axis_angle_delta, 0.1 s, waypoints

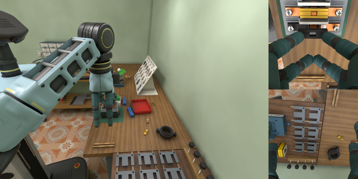R 400 -299 326, 0 0 -100, 18 98 0, 112, tips 19 -66 131, 19 66 131, -19 66 132, -19 -66 131. L 448 14 126, 0 0 -100, 96 -27 0, 24, tips 19 19 131, 19 -21 131, -19 -7 127, -19 7 127. Base. Camera 375 -644 582, 31 82 -48, 94 -34 3

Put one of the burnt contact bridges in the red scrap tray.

right position: 0.0 0.0 -0.1; rotation: 0.76 0.16 0.63 0.7; thumb: 0.0 0.0 0.0; ring: 0.0 0.2 0.0
left position: 0.0 0.0 0.6; rotation: -0.81 -0.08 0.58 0.2; gripper: 0.9; thumb: 0.0 -1.0 -0.3; index: 0.0 1.5 -0.5; middle: 0.0 0.4 -0.1; ring: 0.0 -0.3 -0.1
base: 0.0 0.1 0.0
